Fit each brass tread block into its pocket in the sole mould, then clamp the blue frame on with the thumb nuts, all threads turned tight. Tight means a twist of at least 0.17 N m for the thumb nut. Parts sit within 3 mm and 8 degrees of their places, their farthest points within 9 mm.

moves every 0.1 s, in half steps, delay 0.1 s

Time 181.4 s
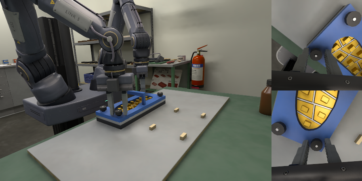C515 R484553378500600500600500497032e420449376 L507553440500600500508500400033e487436488

R499500502498376499500 L498498499500376500500
R499498502498374499500 L499498502500376500500
R497498501500386500500 L499498502498386499500e475498483
R499498502500402500467 L499500502498400499467
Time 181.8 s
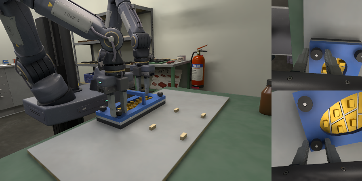C515 R484553378500600500566500576032e418453371 L507553440500600500582500443033e481435483

R499500502500430500500 L499500502500430500500
R499500502500466500500 L499500502500468500500
L497498501500492500500
hold
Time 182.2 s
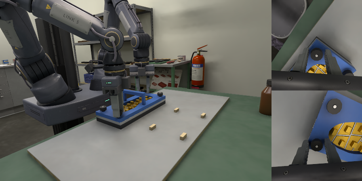C515 R484553378500600500521500598032e417456368 L507554440500600500600500491033e478435481

hold
hold
R499498502500520500500 L499498502500520500500
R499498502500550500500 L499498502500552500500
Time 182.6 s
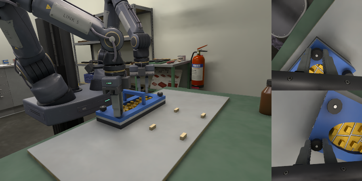C515 R484553378500600500521500598023e416456368 L507553440500600500600500491022e478434481

R499498502500580500500 L499498502500582500500
R499498502500602500500 L499498502500602500500
R499498502500612500500 L499498502500612500500
R499498502500612500500 L499498502500612500500
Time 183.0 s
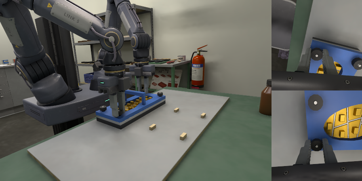C515 R484553378500600500566500575023e418453371 L507554440500600500582500443022e482435484

R499498502500614500500 L499498502500614500500
R499498502500614500500 L500498500500614500500
R499498502500616500500 L500498500500614500500
R499498502500616500500 L500498500500614500500
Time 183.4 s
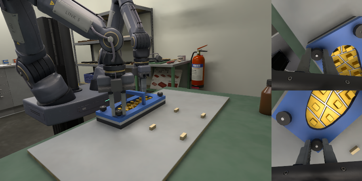C515 R484553378500600500600500505023e420449376 L506554440500600500516500401022e487436488

R499498502501614498500 L500498500500614500500
R499498502501614498500 L500498500500614500500
R499498502501614498500 L501498498500614500500
R499498502501614498500 L501498498498614499500
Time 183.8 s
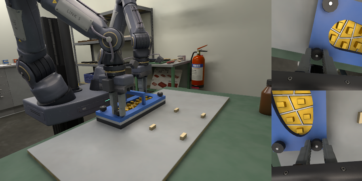C515 R484553378500600500572500431023e422446382 L507554440500600500440500420022e492437491

R499498502501612498500 L499498497498612499500
R499498502501614498500 L499498497498614499500
R499498502500614500500 L499498497498616499500
R499498502500614500500 L499498497498616499500
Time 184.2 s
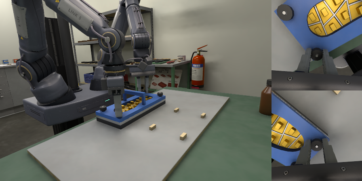C515 R484553378500600500500500400023e425444387 L507554440500600500401500488022e497439494

R499498502498614499500 L497498497498612499500
R499498502498616499500 L497498497500616500500
R499498502500616500500 L497498497500616500500
R499498502500614500500 L496498498500614500500
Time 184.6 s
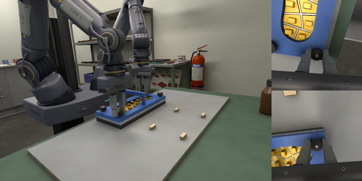C515 R484553378500600500427500432023e427442393 L507554440500600500423500564022e501441496

R499498502498616499500 L496498498500616500500
R499498502500614500500 L496498498500616500500
R499498502500606500500 L496498498500608500500
R499498502500592500500 L496498500500592500500
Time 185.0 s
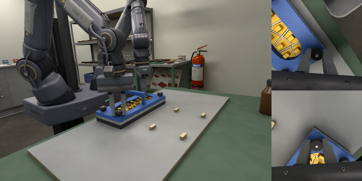C515 R484553378500600500400500506023e431441400 L507554440500600500494500600022e505443499

R499498502500566500500 L496498500500564500500
R499498502500532500500 L496498500500532500500
hold
hold
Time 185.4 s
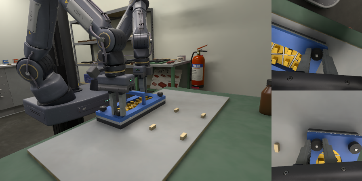C515 R484553378500600500413500549023e433441405 L507554440500600500538500592022e508445500

R497498501500500500500 L497498501500500500500
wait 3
R497498501500500500510 L497498501500500500511
hold
hold
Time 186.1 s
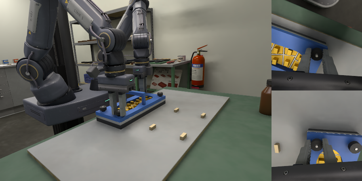C515 R484553378500600500413500550023e433441405 L507554440501600500539500592022e508445500

hold
hold
R500492500 L498492499
R499480502500500500505 L497482501500502500504
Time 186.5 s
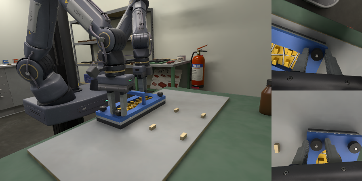C515 R484553378500600500413500550033e433441405 L507554440500600500539500592033e508445500

R497456501 L497456501
R496434500500502500511 L498432504500500500512
R491416496 L501414509
R483414495500500500516 L501414518500500500516
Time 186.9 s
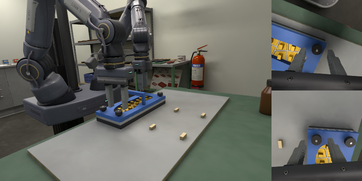C515 R484545378500600500413500550049e428438406 L507546440501600500540500592049e504442504

R474412489 L504412528
R465418485500500500507 L507418535500500500506
R469440487 L506440533
R478466491 L503466523
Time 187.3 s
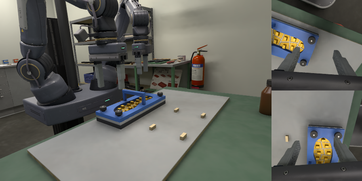C515 R479528376500600500414500550070e416434407 L508528445501600499539500592069e493437515

R489486495 L502486512
hold
hold
hold
